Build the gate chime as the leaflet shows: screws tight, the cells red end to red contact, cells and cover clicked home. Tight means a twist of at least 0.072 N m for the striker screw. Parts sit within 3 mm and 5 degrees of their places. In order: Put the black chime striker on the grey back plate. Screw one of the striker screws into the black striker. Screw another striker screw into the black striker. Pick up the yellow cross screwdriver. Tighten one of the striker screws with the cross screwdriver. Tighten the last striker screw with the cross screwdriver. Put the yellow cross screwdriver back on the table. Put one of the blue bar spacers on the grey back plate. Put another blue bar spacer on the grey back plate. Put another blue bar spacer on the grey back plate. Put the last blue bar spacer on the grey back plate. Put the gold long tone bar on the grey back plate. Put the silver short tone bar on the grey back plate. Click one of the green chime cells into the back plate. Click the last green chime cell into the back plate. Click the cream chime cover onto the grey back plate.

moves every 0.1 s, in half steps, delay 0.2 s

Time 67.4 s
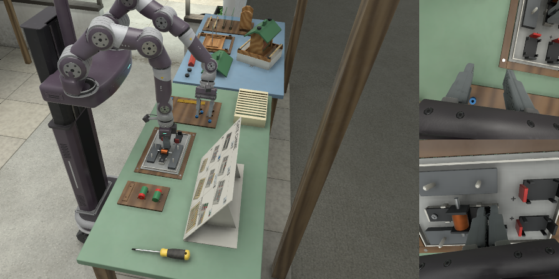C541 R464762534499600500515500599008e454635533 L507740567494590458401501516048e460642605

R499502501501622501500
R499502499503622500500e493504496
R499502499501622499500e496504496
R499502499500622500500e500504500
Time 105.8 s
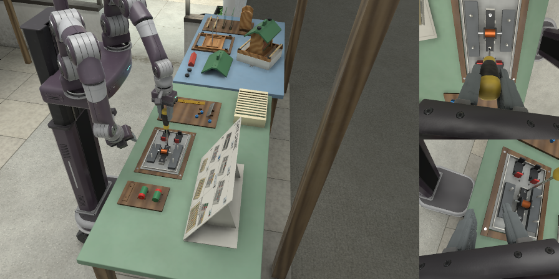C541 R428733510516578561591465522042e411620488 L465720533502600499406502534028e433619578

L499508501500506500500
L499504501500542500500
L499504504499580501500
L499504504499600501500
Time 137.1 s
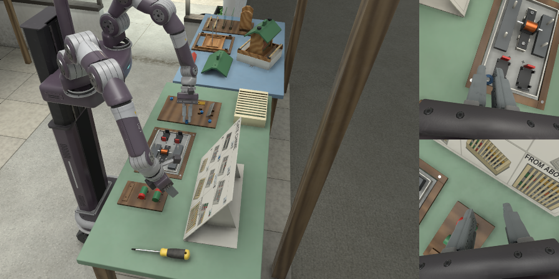C541 R476742454534591524556501417044e429634473 L486743554498583444400500505014e459633600

L469510412497514500500
L475524432497510500500
L484534453
L490534475
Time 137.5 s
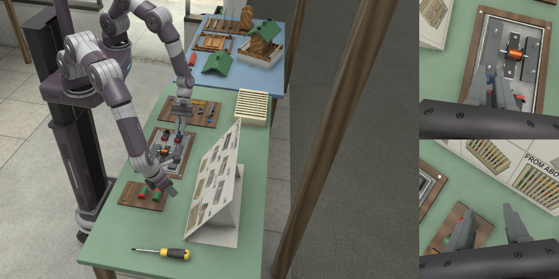C541 R476742454534591524556501417044e429634473 L479744533491583445401500516014e456636586

L495530493
L499520501
L500510503
hold
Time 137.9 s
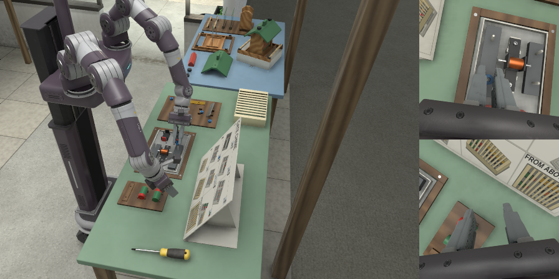C541 R476742454534591524556501417044e429634473 L478752528491582444401501517014e456643582

hold
hold
L500502503
L500504503501502499500
L500508503
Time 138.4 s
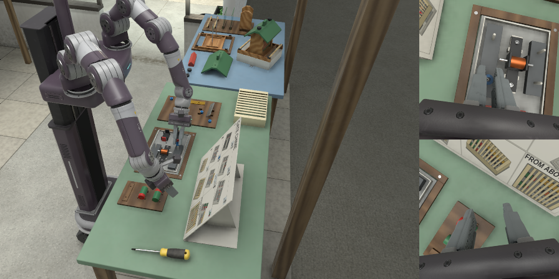C541 R476742454534591524556501417044e429634473 L478752528491582444401501517014e456644582

L499510501
L499514501
L499516501
L497518503
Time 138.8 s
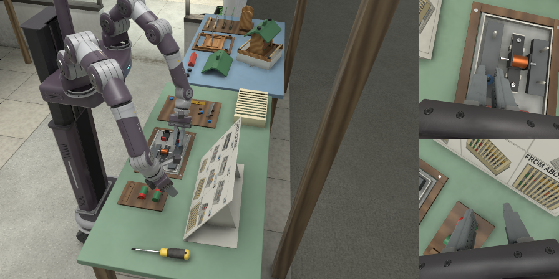C541 R476742454534591524556501417044e429634473 L478754528491583445402501518014e456646581

L497518503
L497512503
L499506501
hold
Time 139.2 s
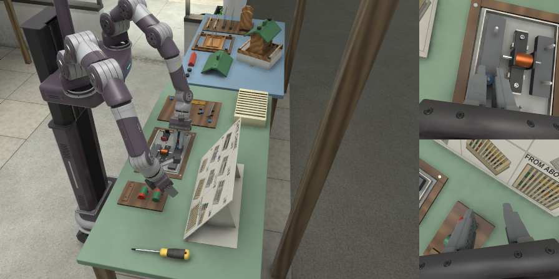C541 R476742454534591524556501417044e429634473 L478758528491583445402501518014e457650581

hold
hold
L497498503500500500512
hold
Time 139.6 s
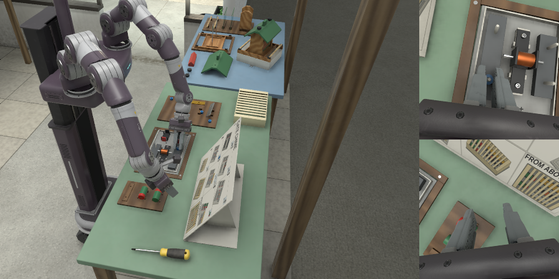C541 R476742454534591524556501417044e429634473 L478760528491583445402501518014e457651581

hold
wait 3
L499496501499500499506
L499490501
L500476503
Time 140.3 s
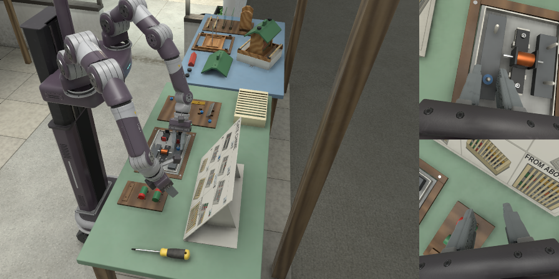C541 R476742454534591524556501417044e429634473 L478759528491583445402501518026e457651581

L500462506500498500500
L507446522500496500500
L516438542499492501500
L530448571499482501500
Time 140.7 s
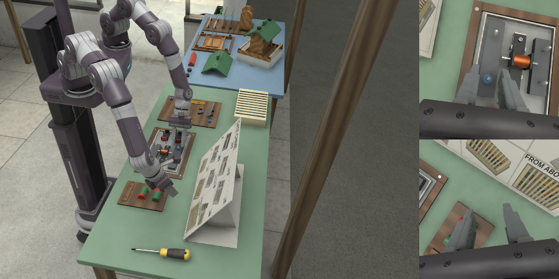C541 R476742454534591524556501417044e429634473 L478754529492583444401502517032e456647582

L541468594499472501500
L549482607500466500500
L551490608500462500500
L551494608500462500500
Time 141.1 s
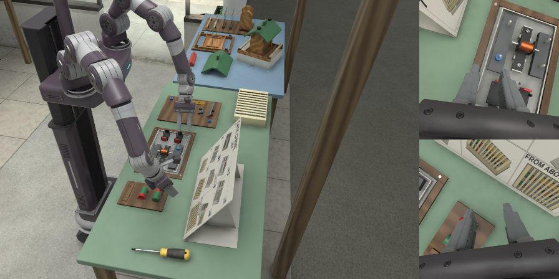C541 R476742454534591524556501417044e429634473 L486744545500582443400501501032e457636591

L551498608500462500500
L552502609500462500500
L553506608500462500500
L552508601500466500500
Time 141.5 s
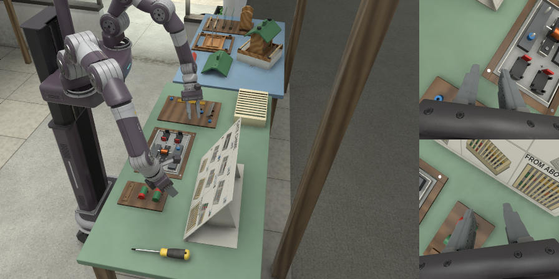C541 R476742454534591524556501417044e429634473 L497743567516582444403501474032e458634606

L548514590500472500500
L543524569501480501500
L538530545503488500500
L526530519501494499500
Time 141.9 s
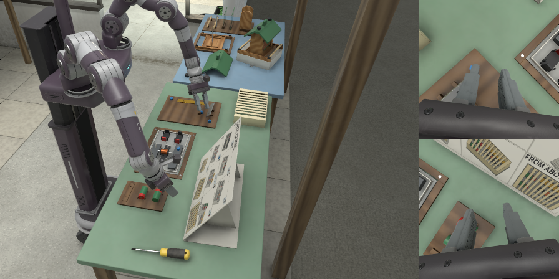C541 R476741454534591524556501417044e429634473 L508746587527581448411500454032e461636618

L514526499
L505516494
L501506496
L499502499
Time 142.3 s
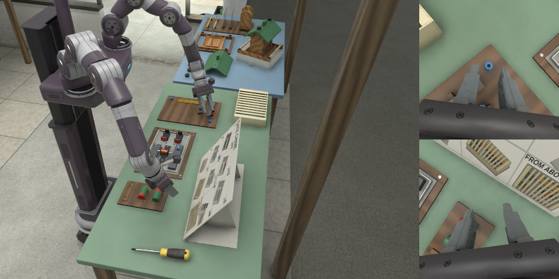C541 R476742454534591524556501417044e429634473 L513752590529582450413500450032e465643620

hold
hold
hold
L500502500
L501508496
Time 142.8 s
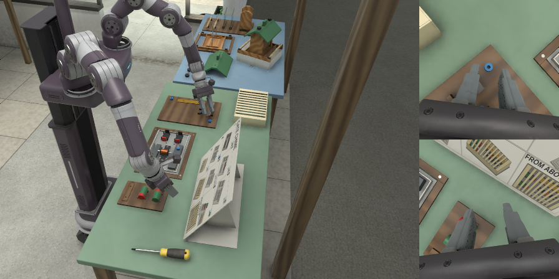C541 R476741454534591524556501417044e429634473 L513753589529582450413501450032e465644619

L504516490
L506524487
L508526485
L506526487
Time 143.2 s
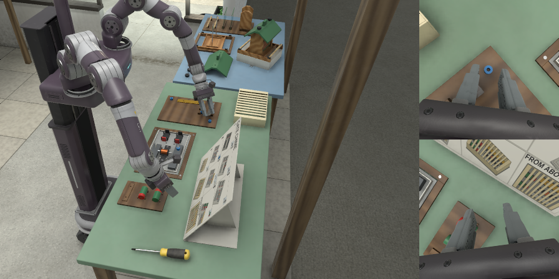C541 R476741454534591524556501417044e429634473 L514755587529582450413501450032e465646619

L505520488
L504514493
L501508496
L501504499
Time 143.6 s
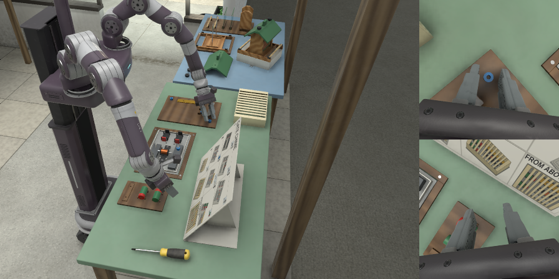C541 R476742454534591524556501417044e429634473 L516761584529582450413501450032e467652616

hold
hold
hold
L499498501500500500478
hold
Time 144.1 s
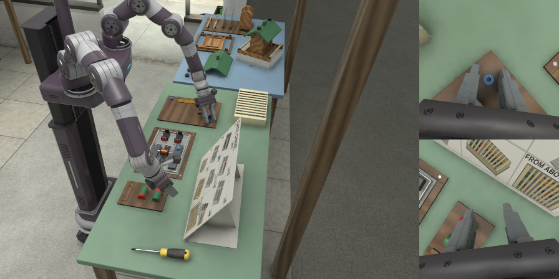C541 R476742454534591524556501417044e429634473 L516762584529582450413501450032e467653616

hold
hold
hold
L499498501500500500495
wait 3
L497494500
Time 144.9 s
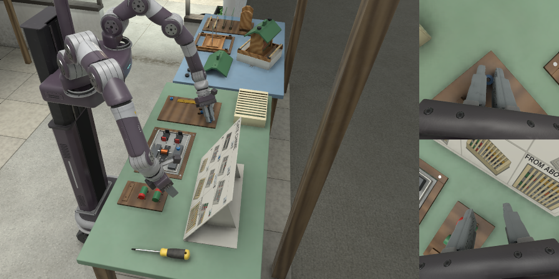C541 R476742454534591524556501417044e429634473 L516762584529582450413501450015e467653616

L499490501
L497478503
L494462500
L484444488500502500500
L468434473499506501500
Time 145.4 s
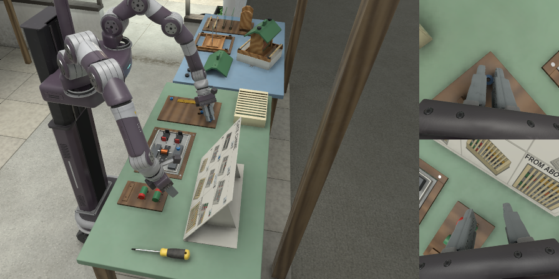C541 R476742454534591524556501417044e429634473 L516760584529582450413501450015e467651616

L444440455499516501500
L422456437499526501500
L411472428500530500500
L409480425499532501500
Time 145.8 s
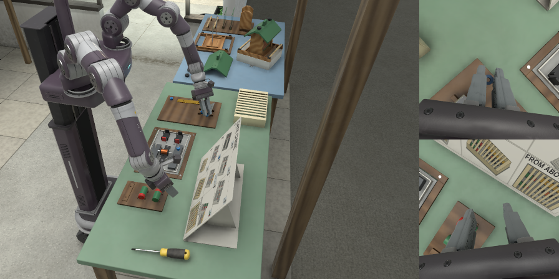C541 R476741454534591524556501417044e429634473 L510748578527582449411501454015e462639613

L407486424499534501500
L406490425497536500500
L404494427497534500500
L404496427499534501500
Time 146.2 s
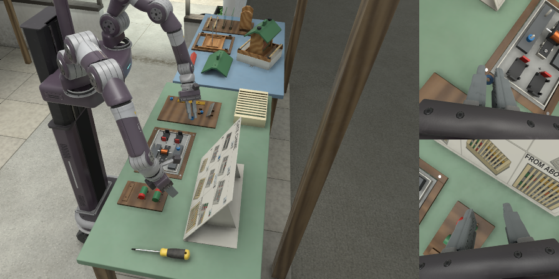C541 R476742454534591524556501417044e429634473 L491743562515582445403501475015e455633604

L404498427499534501500
L407502427499534501500
L415508433499528501500
L423512441499522501500
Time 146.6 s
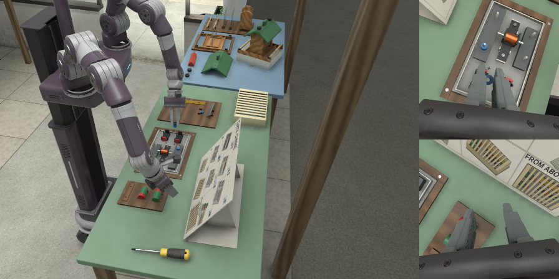C541 R476742454534591524556501417044e429634473 L472742546501582443400501499015e448632594

L437522454499516501500
L454532467
L475534483
L490528496499502499500
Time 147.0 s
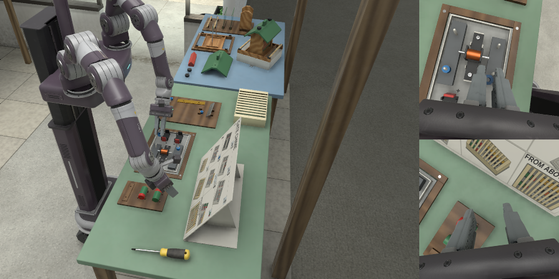C541 R476742454534591524556501417044e430634473 L456745533491582443401500516015e442634585

L496518502
L499510501
hold
hold
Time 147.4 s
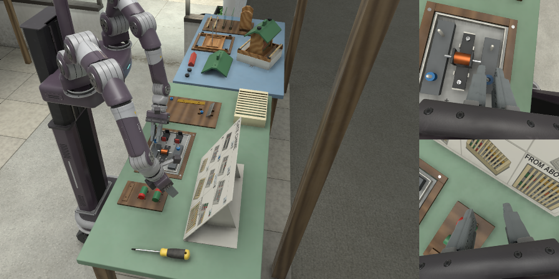C541 R476742454534591524556501417044e430634473 L453752530490581443402501518015e440640582

hold
L497502503
L499508504
L500510503
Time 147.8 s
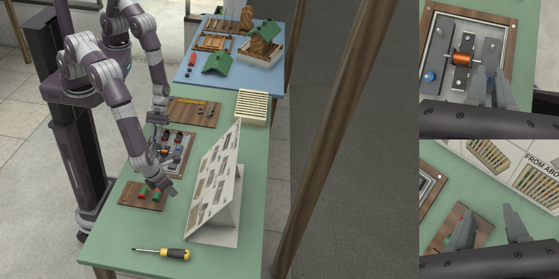C541 R476742454534591524556501417044e429634473 L453752530490582443402501518015e441641582

L499510501
L499514501
L497518503
L497518503
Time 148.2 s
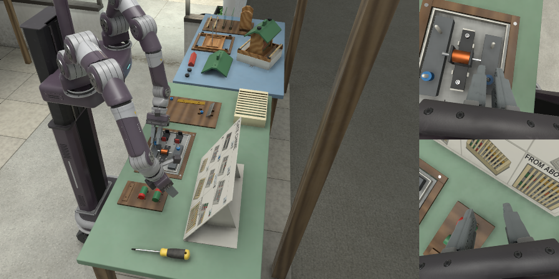C541 R476742454534591524556501417044e430634473 L453755530490582443402501518015e441643582

L499516501
L499512501
L500506503
L499502504
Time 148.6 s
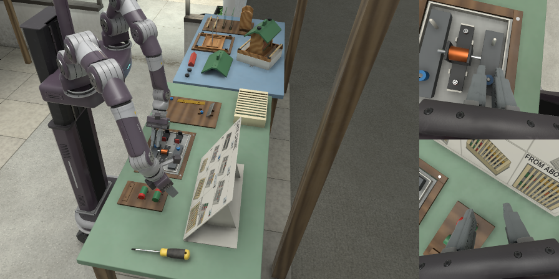C541 R476742454534591524556501417044e430634473 L453759530490582443402501518015e441647582

hold
hold
L499498501500500500511
hold
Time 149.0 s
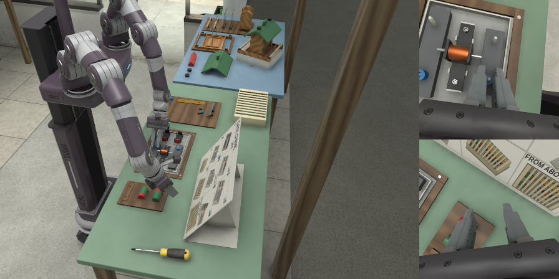C541 R476742454534591524556501417044e430634473 L453760531490581443402501518015e441648582

hold
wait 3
L499494501
L499488501500500500497
L497476503
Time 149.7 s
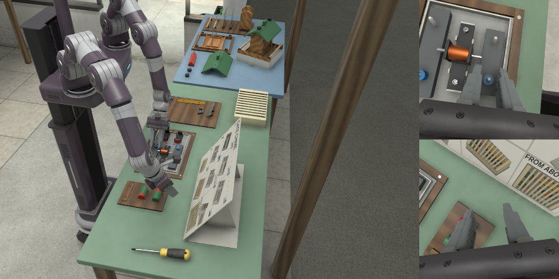C541 R476742454534591524556501417044e430634473 L453760530490582443402501518026e442648582

L499462504501498501500
L511442515503488503500
L526428531509474505500
L541432553519450509500
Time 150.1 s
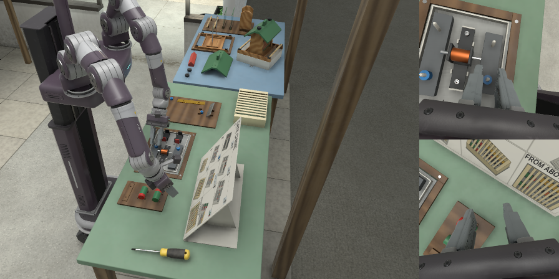C541 R476742454534591524556501417044e430634473 L453755531490582443401500517023e441643582

L553444567527430511500
L556458572527418511500
L556468572524414509500
L556474572522412506500
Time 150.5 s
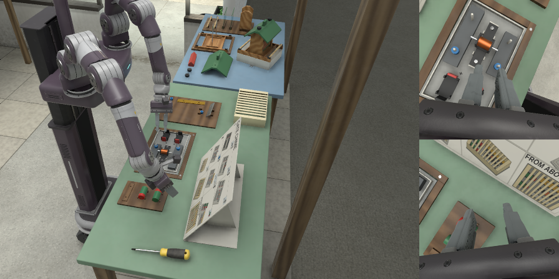C541 R476741454534591524556501417044e430634473 L461741540503588452402494483023e440627587

L555476574521410503500
L555478577518408501500
L552484577517408496500
L552490577512408492500
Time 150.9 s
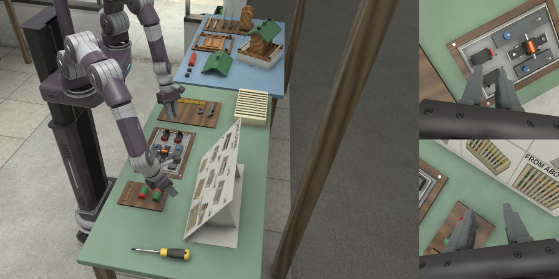C541 R476742454534591524556501417044e430634473 L473735555522594475432496427023e438618590

L552494577511408488500
L551500578511408485500e509530502
L548508578510408482500
L546520574509410478500e533542484
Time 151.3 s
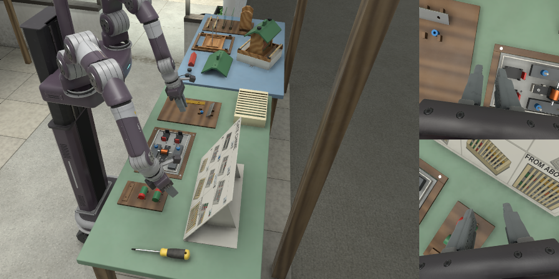C541 R476741454534591524556501417044e430634473 L484733571533594502492505400023e435621594

L543530572507412474500
L537544569509420473500
L533552565507430474500
L525552553505450480500
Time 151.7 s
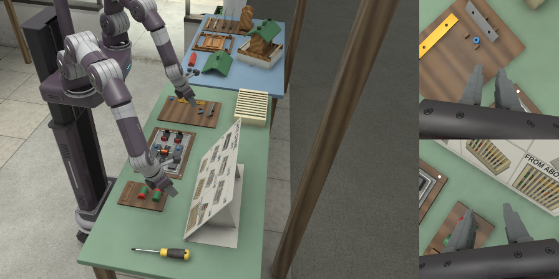C541 R476742454534591524556501417044e429634473 L495737586535589530555506417023e442629592

L518546540502470489500
L513536531503484494500
L508528521500492497500
L505518513500496497500
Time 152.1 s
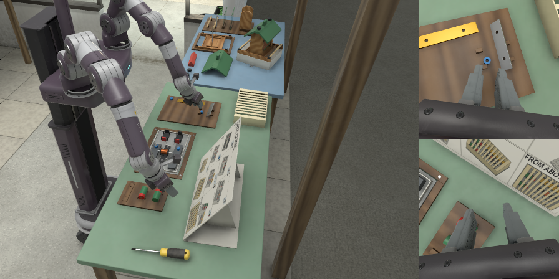C541 R476742454534591524556501417044e429634473 L501748597532583546583500444023e448644592

L500508508
L499502504500500500500
hold
hold
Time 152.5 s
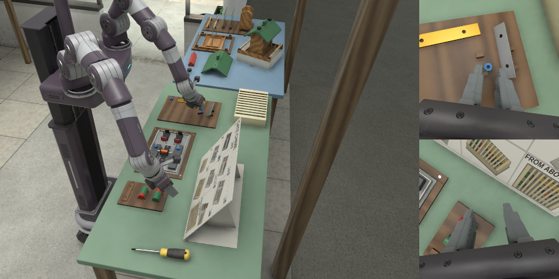C541 R476742454534591524556501417044e429634473 L502752600531582548585499447023e450648592

L500504506
L503510508
L505518513
L506524517
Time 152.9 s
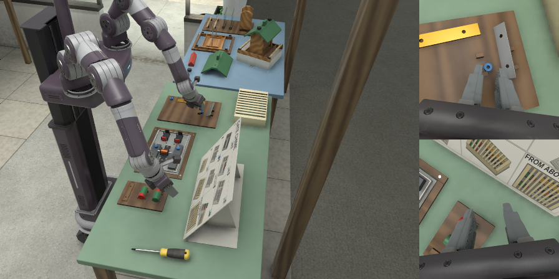C541 R476742454534591524556501417044e429634473 L502753600531582548585499447023e450648592

L508526518
L508524518
L508520515
L505516513
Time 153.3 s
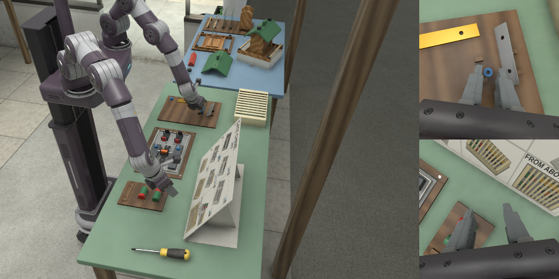C541 R476742454534591524556501417044e429634473 L504758603531582548585499447023e452653593

L502510507
L502504504
hold
hold
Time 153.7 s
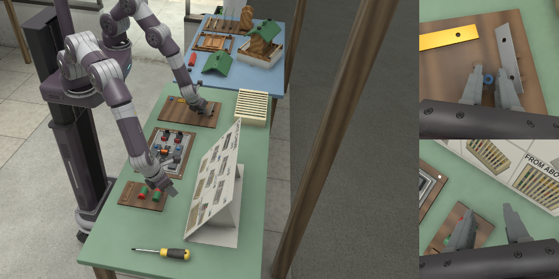C541 R476742454534591524556501417044e429634473 L506762605531582548585499447023e454656594

L497498503
hold
L497498503500500500487
hold
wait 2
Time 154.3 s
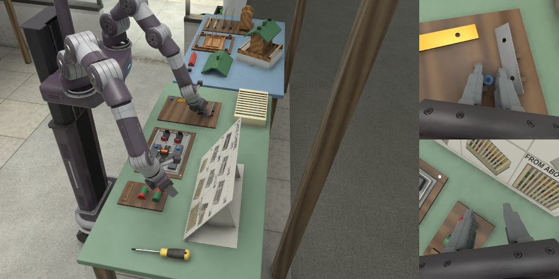C541 R476742454534591524556501417044e429634473 L506762605531582548585499447014e454656595

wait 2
L499496501
L499490501
L499476501
L499462499
L492446482500504500500
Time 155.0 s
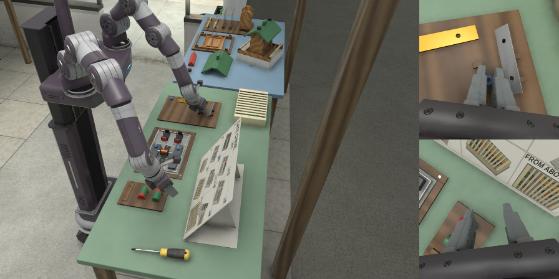C541 R476742454534591524556501417044e429634473 L505761605531582548585499447014e454656595

L484436458500510500500
L477442428500524500500
L471458404500538500500
L468472390499550501500
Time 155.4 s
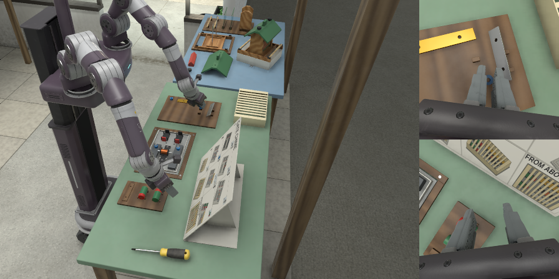C541 R476742454534591524556501417044e429634473 L504749599534582546581498442014e450646593

L466482386500556503500
L466488386499558501500e456490468
L466490383499558501500e459496471
L464492381499558501500e463498469
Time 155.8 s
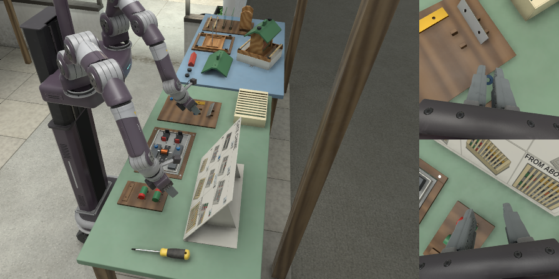C541 R476742454534591524556501417044e429634473 L497743575548582531556500417014e441640585

L463494380497558500500e467502470
L462496382497558500500
L460498380500558500500
L460500380500558500500
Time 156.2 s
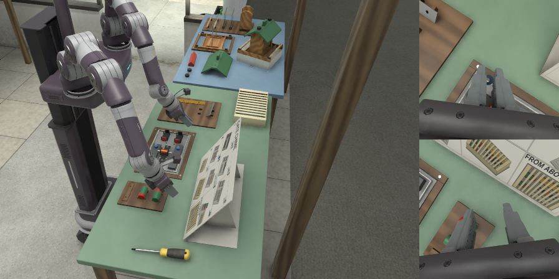C541 R476742454534591524556501417044e429634473 L489742550556582509517499401014e433639579

L459504382497556500500
L459508390497548500500
L464512403499538501500
L472520421499526501500
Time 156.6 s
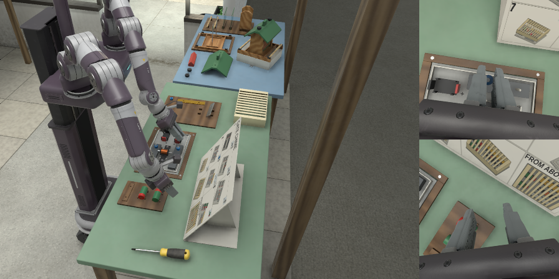C541 R476742454534591524556501417044e429634473 L481743525556582487478500403014e429641572

L477530442497514500500
L486532468
L494530489
L497520500
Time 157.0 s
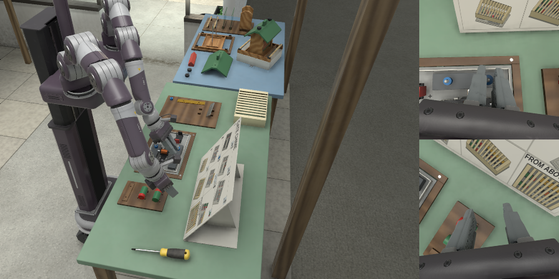C541 R476742454534591524556501417044e429634473 L476748510553582479463500407014e427647565

L499510501500502500500
hold
hold
hold
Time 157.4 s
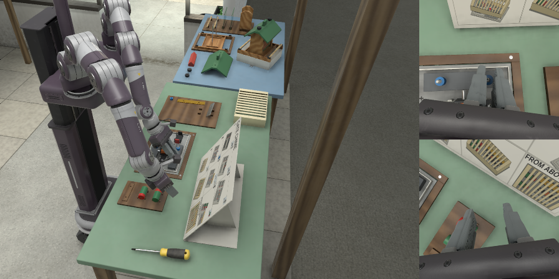C541 R476741454534591524556501417044e429634473 L476752509553582478462499408014e427652563

L499502501
L500508500
L500510500
L497510503
L497512503
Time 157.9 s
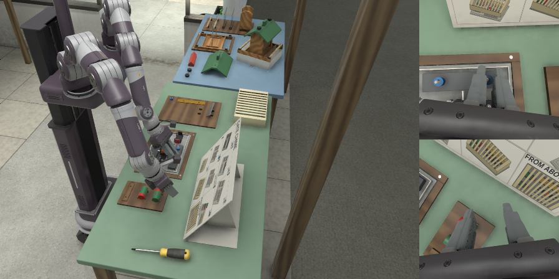C541 R476742454534591524556501417044e429634473 L476753508553582478462499408014e427653563

L497518503
L499520501
L499518501
L497512503
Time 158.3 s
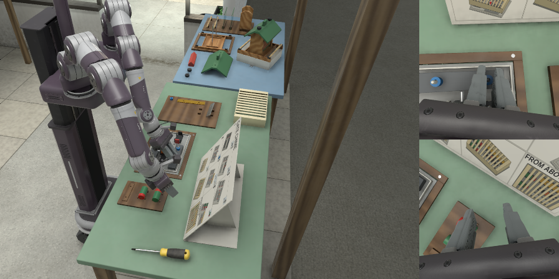C541 R476742454534591524556501417044e429634473 L476756509553582478462500407014e427656563

L497506503
hold
hold
L499498501499500499512
